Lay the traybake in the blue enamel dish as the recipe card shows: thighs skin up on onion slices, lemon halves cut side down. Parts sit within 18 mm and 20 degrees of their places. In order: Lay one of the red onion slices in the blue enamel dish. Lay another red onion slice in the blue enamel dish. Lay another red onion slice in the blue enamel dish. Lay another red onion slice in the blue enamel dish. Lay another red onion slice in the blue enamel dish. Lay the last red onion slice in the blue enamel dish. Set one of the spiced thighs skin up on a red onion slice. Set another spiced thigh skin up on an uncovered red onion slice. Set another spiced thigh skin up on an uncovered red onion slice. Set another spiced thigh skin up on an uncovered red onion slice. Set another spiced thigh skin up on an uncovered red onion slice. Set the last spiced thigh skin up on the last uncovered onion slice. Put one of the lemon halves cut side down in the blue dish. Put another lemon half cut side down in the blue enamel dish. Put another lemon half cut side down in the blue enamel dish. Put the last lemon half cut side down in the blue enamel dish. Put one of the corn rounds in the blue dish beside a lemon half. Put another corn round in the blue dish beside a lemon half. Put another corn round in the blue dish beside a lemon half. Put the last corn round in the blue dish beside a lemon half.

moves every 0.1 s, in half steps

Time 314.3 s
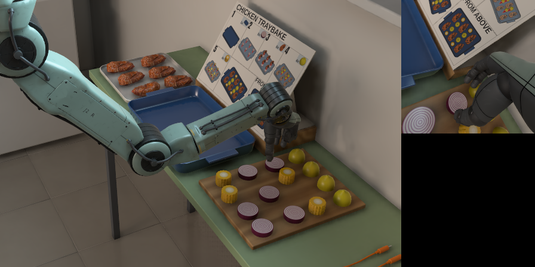C534 R554744587500600500544500590063t520515649i530597650m508597650r487548580e467702524

hold
hold
R500516497
R500532494
R500540494
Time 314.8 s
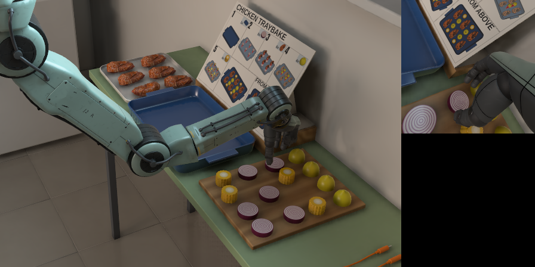C534 R554748587500600500544500590065t519514649i530598650m508598650r486549580e467703524

R500540497
R498536499
R500526500
R500512500
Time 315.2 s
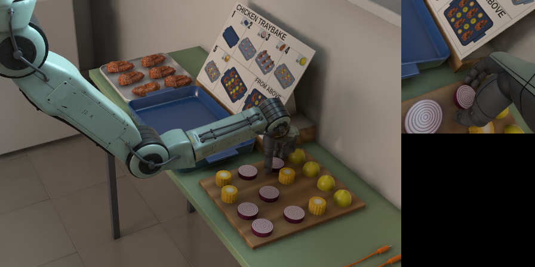C534 R554756587500600500544500590065t519514649i530598650m508598650r486549580e466703523

hold
hold
Rt500504500i500496500m500497500
Rt500508500i500493500m500493500
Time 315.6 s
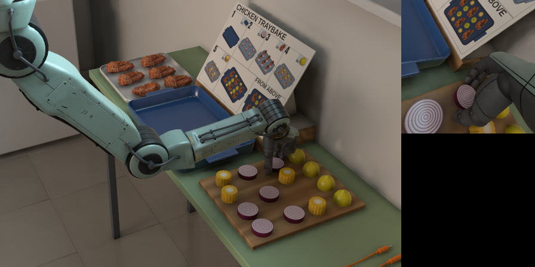C534 R554756587500600500544500590061t520516649i530596650m508596650r486549580e466703523

Rt500511500i500490500m500490500
Rt500503500i500499500m500499500
Rt500506499i500498499m500499499r500500498
Rt500510498i500497499m500496498r500500496
Rt501511498i500495499m500494498
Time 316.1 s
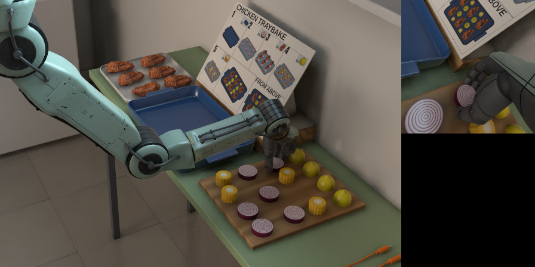C534 R554756587500600500544500590050t520523648i530591650m508592649r486549578e466703523

R500500500t501511499i500494500m500492499r500500496
Rr500500497
Rr500500497
Rt500512498i499494499r500501497
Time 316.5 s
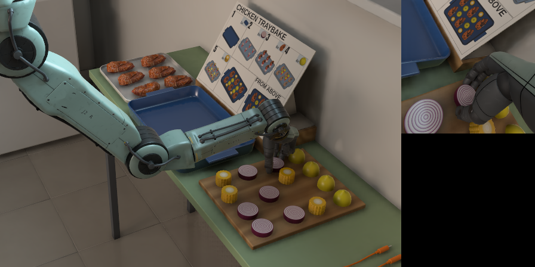C534 R554756587500600500545500590049t520523649i531590650m508591650r487549573e466703523

hold
R500488500r500501497
R500462500
R487442510500498500500t501512498r500501497
